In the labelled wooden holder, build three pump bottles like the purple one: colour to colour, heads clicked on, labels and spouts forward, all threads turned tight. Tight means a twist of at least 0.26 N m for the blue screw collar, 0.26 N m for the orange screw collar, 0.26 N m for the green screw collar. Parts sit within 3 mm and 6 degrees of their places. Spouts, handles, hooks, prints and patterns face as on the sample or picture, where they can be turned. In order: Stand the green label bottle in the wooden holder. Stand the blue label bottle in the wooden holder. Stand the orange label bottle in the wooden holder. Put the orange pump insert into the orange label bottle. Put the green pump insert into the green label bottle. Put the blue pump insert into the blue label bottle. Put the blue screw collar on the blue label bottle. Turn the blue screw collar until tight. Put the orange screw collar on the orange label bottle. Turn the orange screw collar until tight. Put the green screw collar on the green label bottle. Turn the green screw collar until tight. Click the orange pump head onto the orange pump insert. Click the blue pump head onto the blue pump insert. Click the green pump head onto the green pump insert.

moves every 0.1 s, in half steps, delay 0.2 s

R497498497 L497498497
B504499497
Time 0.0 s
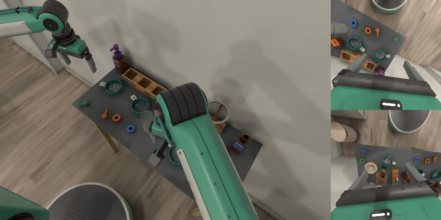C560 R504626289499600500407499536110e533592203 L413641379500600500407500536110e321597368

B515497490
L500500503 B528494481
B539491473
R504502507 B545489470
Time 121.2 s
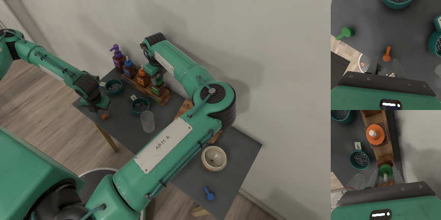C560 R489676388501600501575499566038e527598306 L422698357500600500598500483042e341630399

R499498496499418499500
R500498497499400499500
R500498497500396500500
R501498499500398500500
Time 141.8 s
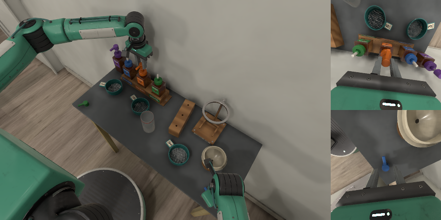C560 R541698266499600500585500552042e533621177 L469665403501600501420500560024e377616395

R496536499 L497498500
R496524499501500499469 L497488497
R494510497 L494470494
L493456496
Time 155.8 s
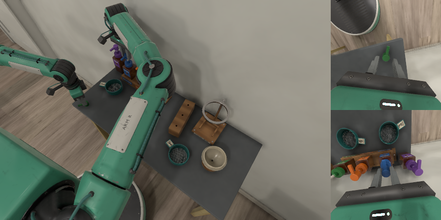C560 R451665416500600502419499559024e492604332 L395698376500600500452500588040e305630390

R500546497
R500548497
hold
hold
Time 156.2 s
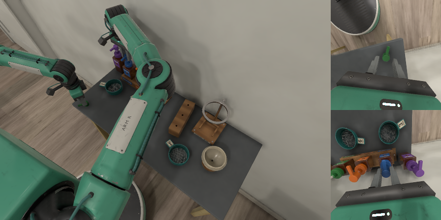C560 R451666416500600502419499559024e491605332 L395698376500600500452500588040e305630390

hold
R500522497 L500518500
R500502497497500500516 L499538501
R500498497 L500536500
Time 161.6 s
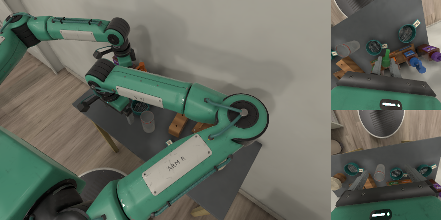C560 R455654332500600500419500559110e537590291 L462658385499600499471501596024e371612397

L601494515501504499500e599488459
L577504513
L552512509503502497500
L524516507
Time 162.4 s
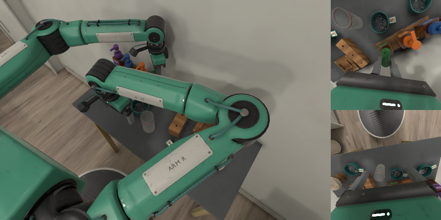C560 R455654332500600500419500559110e537590291 L488661389500600500474500597024e395612387

hold
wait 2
L494498500
hold
hold
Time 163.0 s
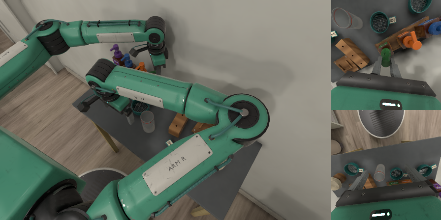C560 R455654332500600500419500559110e537590291 L488661389500600500474500597024e395612387

hold
L497506500
L497512500
L497512500501492499500
L497508500501482499500
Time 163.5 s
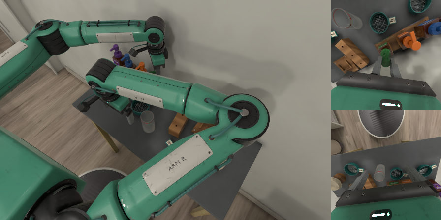C560 R455654332500600500419500559110e537590291 L488662389500600500474500597024e395613387

L496504499500476500500
L494502500500476500500
L496502499500476500500
L497504497500476500500
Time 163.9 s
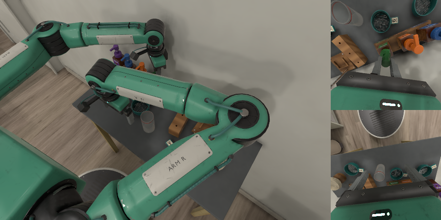C560 R455654332500600500419500559110e537590291 L488663389500600500462500592024e395614387

L499504496500476500500
L501502499500476500500e508500497
L500502500500478500500
L499502501500478500500
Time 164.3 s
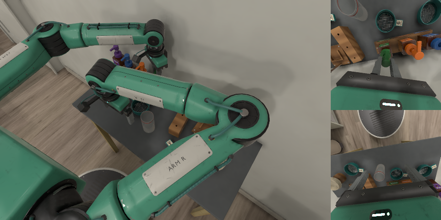C560 R455654332500600500419500559110e537590291 L488663389500600501446500584024e395614387

L496502501499476499500
L494504500500476500500
L496504499500476500500
L499504499500478500500
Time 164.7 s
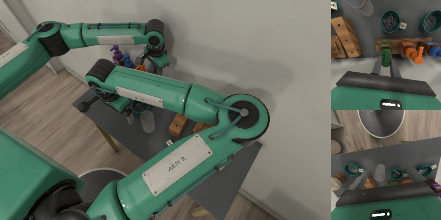C560 R455654332500600500419500559110e537590291 L488663389500600500430500572024e395614387

L497504500500486500500
hold
hold
L499514499
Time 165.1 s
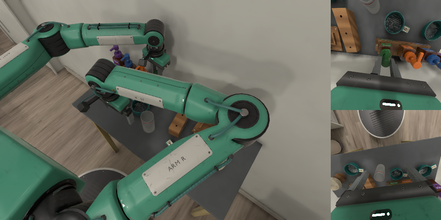C560 R455654332500600500419500559110e537590291 L488664389500600500423500564024e395614387

L499526499e504506499
L499532499e506514497
L499538499e506524497
L499544499e506524497
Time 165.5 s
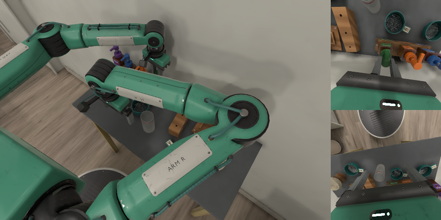C560 R454654331500600500419500559110e537590291 L488665389501600501423500564024e395614387

L499540499e499520499
L499544499
hold
hold
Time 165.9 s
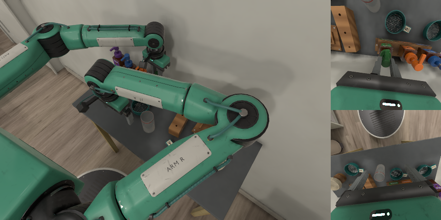C560 R454655331500600500419500559110e537590291 L488666389501600501423500563024e395615387

hold
L499522499
L499502499497500503516
L497498497
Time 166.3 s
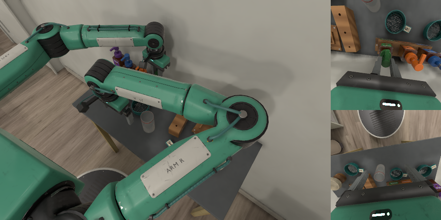C560 R454655332500600500419500559110e537590291 L488666389501600501423500563024e395615387

hold
hold
L497490497
L497476500
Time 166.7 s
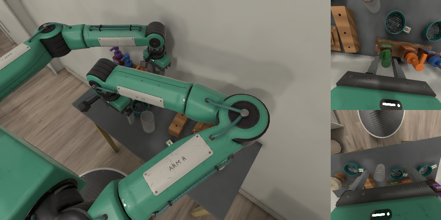C560 R455654332500600500419500559110e537590291 L488666389500600500423500564040e395615387

L496458499
L483450495
L462450491500500500540
L429458487500500500540e438478529
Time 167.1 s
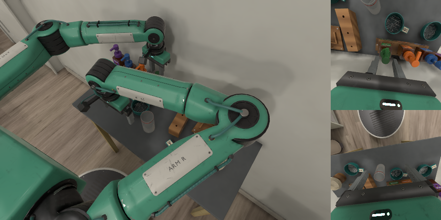C560 R455654332500600500419500559110e537590291 L487658388500600500423500563040e394611388

L404468481500500500540
L388480477500500500540
L384488476500500500529
L384494473
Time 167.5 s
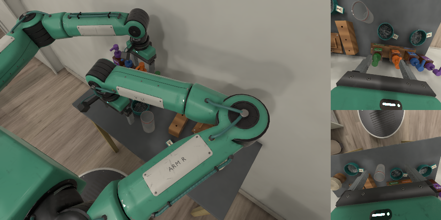C560 R455654332500600500419500559110e537590291 L468651385500600501423500564103e376608395

L385498474
L389504476
L401508478e415508507
L431516482e442508502
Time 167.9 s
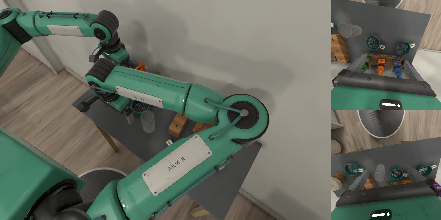C560 R455654332500600500419500559110e537590291 L441651379501600501423500564110e354610400

L460518489e466508500
L483512495
L496504499499500501500
hold
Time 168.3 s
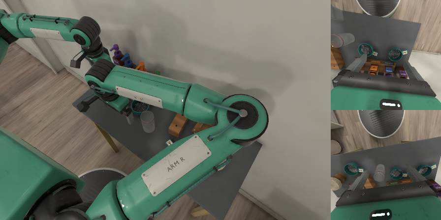C560 R455654332500600500419500559110e537590290 L433654378500600501423500563110e344611400

hold
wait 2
L500500497
L501500496
hold
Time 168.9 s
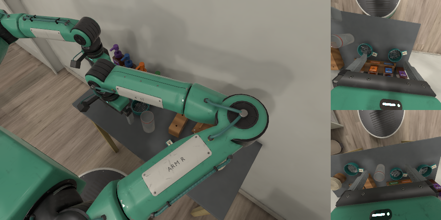C560 R454654332500600500419500559110e537590291 L433654378500600500423500563110e344611400

hold
hold
hold
hold
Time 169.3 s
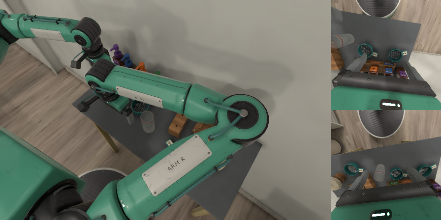C560 R455654332500600500419500559110e537590291 L433654378500600500423500563110e345611400

hold
hold
hold
hold
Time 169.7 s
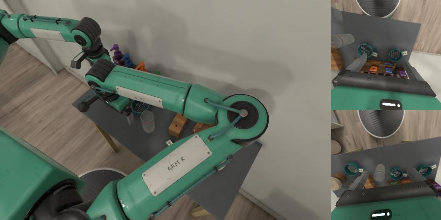C560 R455654332500600500419500559110e537590291 L433654378500600500423500563110e345611400

hold
hold
hold
hold
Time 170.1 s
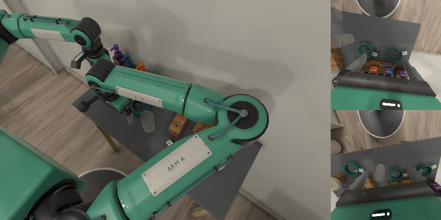C560 R455654332500600500419500559110e537590291 L433654378500600500423500563110e345611400

done
